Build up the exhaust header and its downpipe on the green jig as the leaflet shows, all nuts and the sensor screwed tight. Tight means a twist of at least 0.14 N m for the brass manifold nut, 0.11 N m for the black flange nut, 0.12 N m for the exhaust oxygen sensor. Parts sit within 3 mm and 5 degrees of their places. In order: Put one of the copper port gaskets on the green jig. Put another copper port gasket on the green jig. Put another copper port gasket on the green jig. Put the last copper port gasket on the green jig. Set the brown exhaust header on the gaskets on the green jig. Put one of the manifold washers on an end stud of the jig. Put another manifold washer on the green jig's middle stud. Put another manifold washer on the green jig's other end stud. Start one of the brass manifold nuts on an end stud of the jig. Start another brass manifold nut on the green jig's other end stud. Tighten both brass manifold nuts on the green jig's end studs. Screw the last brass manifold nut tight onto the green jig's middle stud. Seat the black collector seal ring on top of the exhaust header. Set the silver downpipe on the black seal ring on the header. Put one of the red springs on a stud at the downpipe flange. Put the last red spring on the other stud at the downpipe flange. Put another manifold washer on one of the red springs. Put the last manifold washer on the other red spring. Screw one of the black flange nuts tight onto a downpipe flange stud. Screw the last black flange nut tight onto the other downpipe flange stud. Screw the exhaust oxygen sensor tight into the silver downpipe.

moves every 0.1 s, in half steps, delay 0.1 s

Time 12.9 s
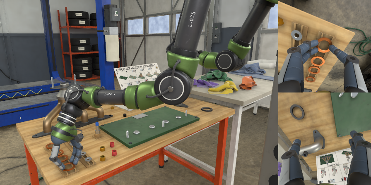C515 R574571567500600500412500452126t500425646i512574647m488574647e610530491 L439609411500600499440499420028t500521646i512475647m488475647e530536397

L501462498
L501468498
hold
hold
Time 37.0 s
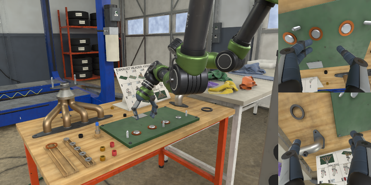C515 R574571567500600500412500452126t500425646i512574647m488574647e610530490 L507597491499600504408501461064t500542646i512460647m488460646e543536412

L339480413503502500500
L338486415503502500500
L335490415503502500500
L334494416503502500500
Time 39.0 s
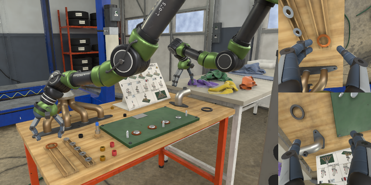C515 R574571567500600500412500452126t500425646i512574647m488574647e610530490 L408601450500600500408500461065t500542646i512460647m488460646e498520417

hold
L504498501
hold
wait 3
L503514500t500495500i500505500m500505500
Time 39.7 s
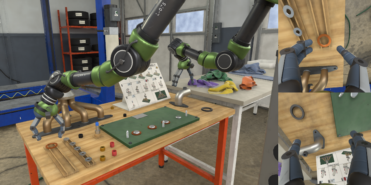C515 R574571567500600500412500452126t500425646i512574647m488574647e610530490 L409601450500600500408500461065t500542646i512460647m488460646e498520417

L506528499
L506538499t500495500i500505500m500505500
L506538499t500495500i500505500m500505500
L504530498t500495500i500505500m500505500
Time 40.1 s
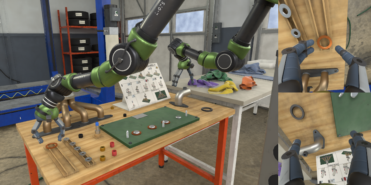C515 R574571567500600500412500452126t500425646i512574647m488574647e610530490 L409604450500600500408500461056t500537646i512464647m488464647e497519418

L504522498t500495500i500505500m500505500
Lt500495500i500506500m500505500
Lt500495500i500506500m500505500
Lt500495500i500506500m500505500
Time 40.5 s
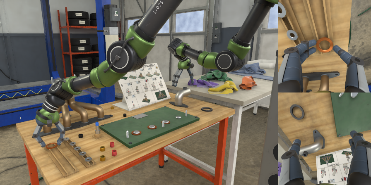C515 R574571567500600500412500452126t500425646i512574647m488574647e610530490 L409609450500600500408500461043t500531646i512471647m488470647e495517419

Lt500495500i500506500m500505500
Lt500495500i500506500m500505500
Lt500495500i500506500m500505500
Lt500495500i500506500m500505500
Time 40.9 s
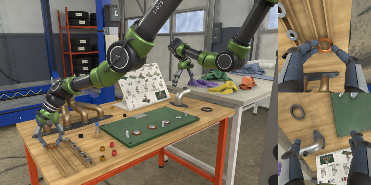C515 R574571567500600500412500452126t500425646i512574647m488574647e610530490 L409609450500600500408500461031t500525646i512477647m488476647e495517419

Lt500495500i500503500m500505500
Lt500499500i500501499m500505500
Lt500496498i500505498m500502499
L501492498t500491497i500509497m500506498
L501480498t500486495i500512496m500510496
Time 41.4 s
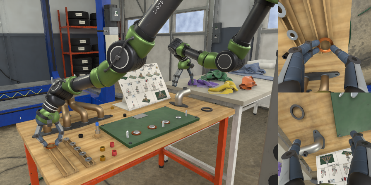C515 R574571567500600500412500452126t500425646i512574647m488574647e610530490 L409609450500600500408500461028t500524646i512479647m488479647e495517419

L501468498t500485495i500513496
L503460500
L504468498
L503478500
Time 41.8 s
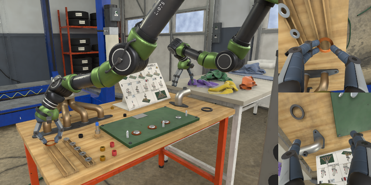C515 R574571567500600500412500452126t500425646i512574647m488574647e610530490 L409605450500600500408500461028t500524646i512479647m488479647e497519418

hold
hold
hold
hold
hold
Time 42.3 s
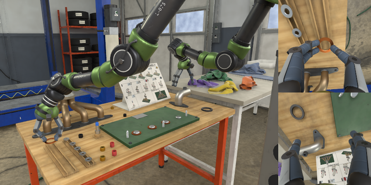C515 R574571567500600500412500452126t500425646i512574647m488574647e610530490 L409603450500600500408500461028t500524646i512479647m488479647e498520417

hold
L502496497
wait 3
L516492518499492502500
L532488541499482502500
L560484573500468503500
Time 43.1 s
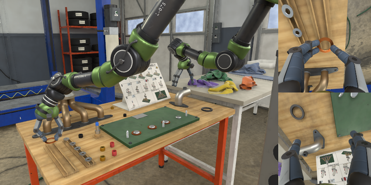C515 R574571567500600500412500452126t500425646i512574647m488574647e610530490 L409603450500600500408500461028t500524646i512479647m488479647e498520417

L582482599500454503500
L600482615500442503500
L612482622500434500500
L621484621501430498500
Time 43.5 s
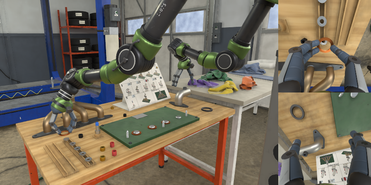C515 R574571567500600500412500452126t500425646i512574647m488574647e610530490 L422600466498600500421499439028t500524646i512479647m488479647e502520424

L629486618501426498500
L635490610502422497500
L639494605502418497500
L643498596504414495500
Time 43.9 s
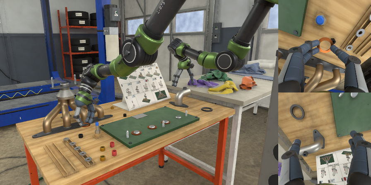C515 R574571567500600500412500452126t500425646i512574647m488574647e610530490 L441599484498600501451500413028t500524646i512479647m488479647e505515436

L647500589504412495500
L650502581505410494500
L654504574507410495500
L656506568507410495500
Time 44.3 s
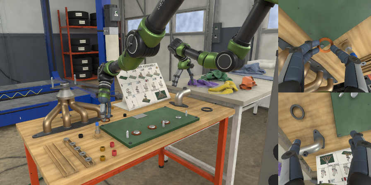C515 R574571567500600500412500452126t500425646i512574647m488574647e610530490 L463600499498600503495503400028t500524646i512479647m488479647e508508448

L661508561507410495500
L663506555508410496500
L667508551507410498500
L668506546505412497500
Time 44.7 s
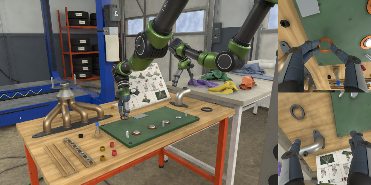C515 R574571567500600500412500452126t500425646i512574647m488574647e610530490 L487601509497600506541507409028t500524646i512479647m488479647e516510450

L670506543505414497500
L671502539504418495500
L673502536502420497500
L674498531499426494500
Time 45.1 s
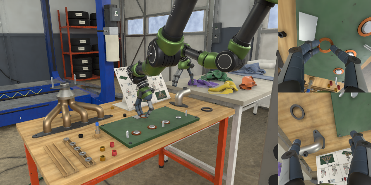C515 R574571567500600500412500452126t500425646i512574647m488574647e610530490 L509602515494600506573508433028t500524646i512479647m488479647e527517446

L676496530498430493500
L675492524497436490500
L669488522499440489500
L648488516497452488500
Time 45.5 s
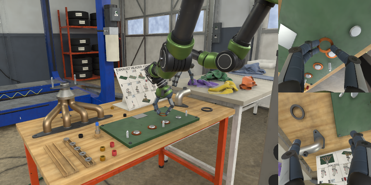C515 R574572567500600500412500452126t500425646i512574647m488574647e610530490 L539602520494600501595506468028t500524646i512479647m488479647e538522443

L621486512499462489500
L579490507499476492500
hold
hold
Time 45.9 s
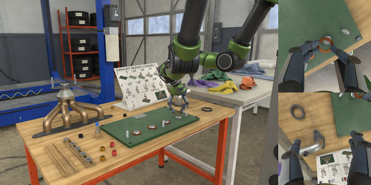C515 R574572567500600500412500452126t500425646i512574647m488574647e610530490 L557600522499600499599501487028t500524646i512479647m488479647e544524441

hold
L501498498501500498500
hold
L500500497
L498510499
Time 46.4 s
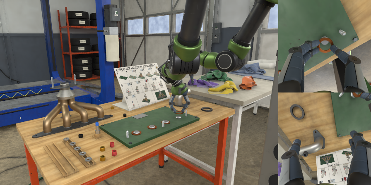C515 R574572567500600500412500452126t500425646i512574647m488574647e610530490 L558600523500600499599500489028t500524646i512479647m488479647e545524441

L498522503503502500500
L498528503
L499530502
L500526497
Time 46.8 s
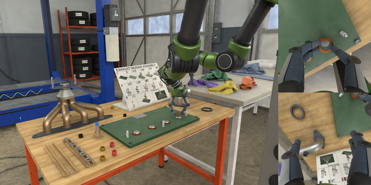C515 R574572567500600500412500452126t500425646i512574647m488574647e610530490 L558604523500600500599500488028t500524646i512479647m488479647e545523442

L500522497
L500516497
L500514497
hold
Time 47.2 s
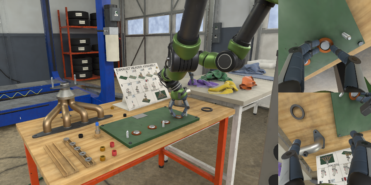C515 R574572567500600500412500452126t500425646i512574647m488574647e610530490 L558607523500600501599500488028t500524646i512479647m488479647e545522443

L500504497
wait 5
L498500496
hold
hold
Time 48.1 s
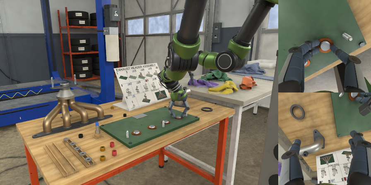C515 R574572567500600500412500452126t500425646i512574647m488574647e610530490 L558608523500600501599500488028t500524646i512479647m488479647e545522444

hold
R481490485500492500500t500501500
R460480473500484500500t500505502i500496501m500496501 L500496497t500490497i500508498m500506498
R426466451500472500500t500502500i500498500m500498500 L497480495t500500499i500499499m500498499
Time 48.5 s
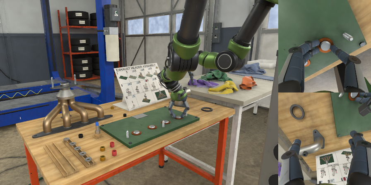C515 R573571567500600500413500451126t500426646i512574647m488574647e610530490 L558608523500600501599500488028t500524646i512479647m488479647e545522444

R400456436500462500500t500506502i500495502m500495502 L490464487500496500500t500506500i500493500m500493500
R377448423500454500500t500499499i500501499m500501499 L467452464499484502500t500507500i500492499m500492500
R368446415500450500500 L441450436499470502500
R362446410500448500500 L415454404496454502500
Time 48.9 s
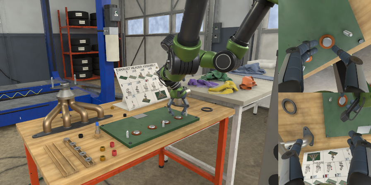C515 R558565558500600500424500435124t500429647i512570647m488570647e606530488 L555604521500600500600500491039t500529645i512473647m488473646e544524440

R360448409500446500500 L395460381496444502500i500499500
R359450408500446500500 L384468369496436502500
R357454410500444500500 L380476361496430502500
R357456410499444502500 L379482360497428500500
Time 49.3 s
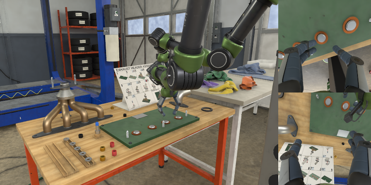C515 R536557544501600500446501416126t500427646i512572646m488572646e597527484 L540598504499600499598501520043t500530645i512471646m488471646e542534420

R357460410499444502500 L380488359497426500500
R357462410499444502500 L381492357497424500500
R357466410500444503500 L382498355498422499500
R356470408500444503500 L384502357498420499500
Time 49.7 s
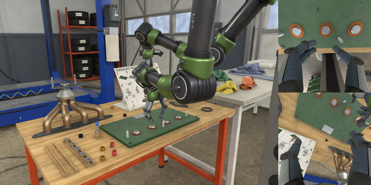C515 R514551530501600500473500404126t500427646i512572646m488572646e586522481 L521596482501600498583501556043t500530645i512471646m488471646e544538398

R356474408500444503500 L385504355498418499500
R359480411499446502500 L388506355500418500500
R365484413499446502500 L388508355500416500500
R383490425499454502500 L389510353502416501500
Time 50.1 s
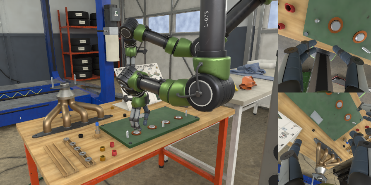C515 R494548518501600500499500400126t500427646i512572646m488572646e574515477 L505596463503600498556499583043t500530645i512471646m488471646e552538386

R408496439500462503500 L389512353500416503500
R441498461 L391512352500418503500
R472500480500488503500 L392512353499418504500
R491498493 L394512354498420506500
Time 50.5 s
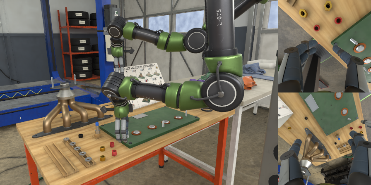C515 R477547507501600500522500402126t500427646i512572646m488572646e564506473 L486598438504600502510498599043t500530645i512471646m488471646e560537384

L398512358495424506500
L410510375495434506500
L426508397493446505500
L452506431495464503500
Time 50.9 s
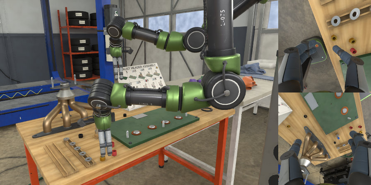C515 R476547507500600500523500403126t500427646i512572646m488572646e564506473 L472600420502600502475498597043t500530645i512471646m488471646e561537389

L474502462
hold
hold
hold
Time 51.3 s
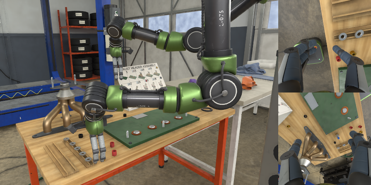C515 R476547507500600500523500403126t500427646i512572646m488572646e564506473 L466601411500600500460500592043t500530645i512471646m488471646e559538390

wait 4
L503498502
hold
hold
hold
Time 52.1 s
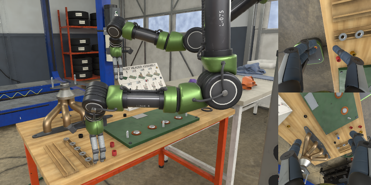C515 R476547507500600500523500403126t500427646i512572646m488572646e564506473 L466601411500600500460500592043t500530645i512471646m488471646e559538390

hold
B502501500
B509504500
B519509500
B529514499
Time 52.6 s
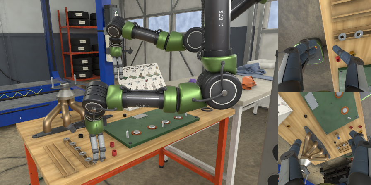C515 R475546507500600500523500403126t500427646i512572646m488572646e563506474 L465600412500600500460500592043t500530645i512471646m488471646e558538390

B537518499
B545522499
B552525499
B556526499
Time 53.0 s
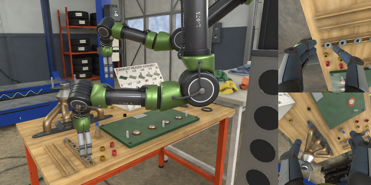C515 R461547514500600500523500403126t500427646i512572646m488572646e548506481 L450601419500600500461500592043t500530645i512471646m488471646e543538397

B558527499
B559528499
L506498499 B558528499
B555526499
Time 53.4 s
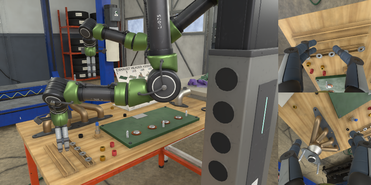C515 R441547525500600500522500403126t500427646i512572646m488572646e525506492 L430601430500600500461500592043t500530645i512471646m488471646e520538409

B550524499
B543521499
B535517499
B526512499
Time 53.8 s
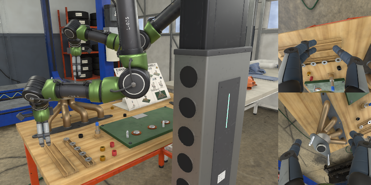C515 R417547537500600500522500402126t500427646i512572646m488572646e505506502 L406601442500600500461500592043t500530645i512471646m488471646e500538419

B517508500
hold
hold
hold
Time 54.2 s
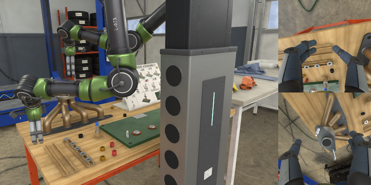C515 R409547541500600500522500402126t500427646i512572646m488572646e498506506 L399601446500600500461500592043t500530645i512471646m488471646e492538423

hold
hold
hold
hold
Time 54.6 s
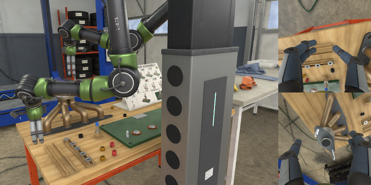C515 R410547541500600500522500402126t500427646i512572646m488572646e497506506 L399601445500600500461500592043t500530645i512471646m488471646e492538423

hold
hold
R492504494500488500500
R476514492500472500500
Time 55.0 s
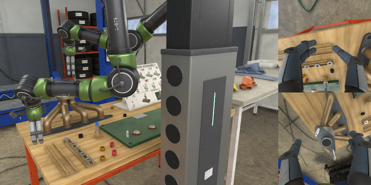C515 R410547541500600500522500402126t500427646i512572646m488572646e497506506 L399601445500600500461500592043t500530645i512471646m488471646e492538423

R455530486500452500500
R444542481500438500500
R445548480499438502500
R454544481500448503500
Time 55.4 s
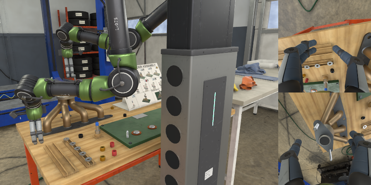C515 R404551539501600500541500409126t500427646i512572646m488572646e496504506 L399601445500600500461500592043t500530645i512471646m488471646e492538423

R470530487500466503500
R485516493
hold
hold
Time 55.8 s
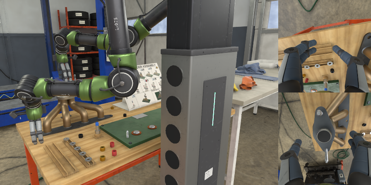C515 R398556537500600500560500420126t500427646i512572646m488572646e494501506 L399601445500600500461500592043t500530645i512471646m488471646e492538423

hold
hold
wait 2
R503518500500498500500t500505500i500494500m500494500
R504538501
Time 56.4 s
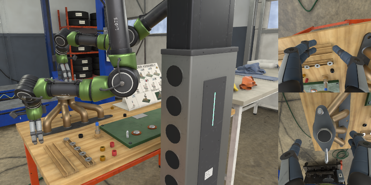C515 R398557537500600500561500421126t500427646i512572646m488572646e494501506 L399601445500600500461500592043t500530645i512471646m488471646e492538423

R504554501500496500500i500495500m500495500
R506554502t500504500i500495500m500495500
R504548501t500504500i500495500m500495500
R504542501t500504500i500495500m500495500
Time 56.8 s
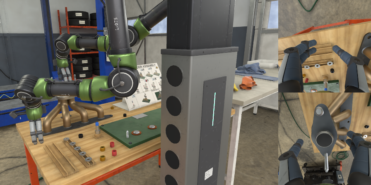C515 R398563537500600500562500422116t500432646i512566647m488566647e493501506 L399601445500600500461500592043t500530645i512471646m488471646e492538423

R503532500t500504500i500495500m500495500
R503524500t500504500i500495500m500495500
Rt500504500i500495500m500495500
Rt500504500i500495500m500495500
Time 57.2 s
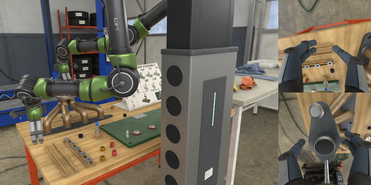C515 R398570537500600500563500422103t500438646i512559647m488559647e493500507 L399601445500600500461500592043t500530645i512471646m488471646e492538423

Rt500504500i500495500m500495500
Rt500504500i500495500m500495500
Rt500504500i500495500m500495500
Rt500504500i500495500m500495500
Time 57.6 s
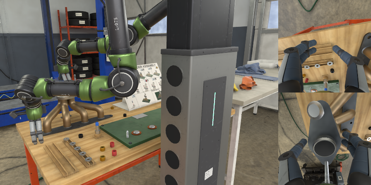C515 R398571537500600500563500422093t500443646i512553646m488553646e493500507 L399601445500600500461500592043t500530645i512471646m488471646e492538423

Rt500504500i500495500m500495500
Rt500504500i500495500m500495500
Rt500504500i500495500m500495500
Rt500504500i500495500m500495500
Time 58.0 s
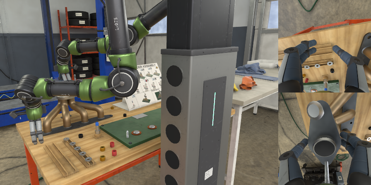C515 R398571537500600500563500422082t500448646i512547646m488547646e493500507 L399601445500600500461500592043t500530645i512471646m488471646e492538423

Rt500504500i500495500m500495500
Rt500504500i500495500m500495500
Rt500504500i500495500m500495500
Rt500504500i500495500m500495500
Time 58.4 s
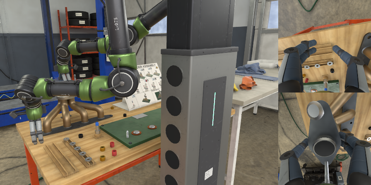C515 R398571537500600500563500422073t500452646i512542646m488542646e493500507 L399601445500600500461500592043t500530645i512471646m488471646e492538423

Rt500504500i500495500m500495500
Rt500504500i500495500m500495500
Rt500505500i500495500m500495500
Rt500505500i500495500m500495500
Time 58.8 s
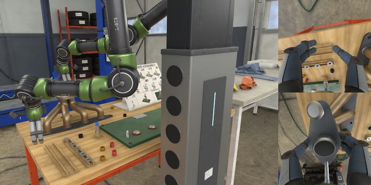C515 R398571537500600500563500422062t500457646i512536646m488536646e493500507 L399601445500600500461500592043t500530645i512471646m488471646e492538423

Rt500499500i500495500m500495500
Rt500506499
Rt500520496i500486497m500486497
Rt500532491i500478494m500478494
Rt500533490i500475493m500476493
Rt500531491m500475493
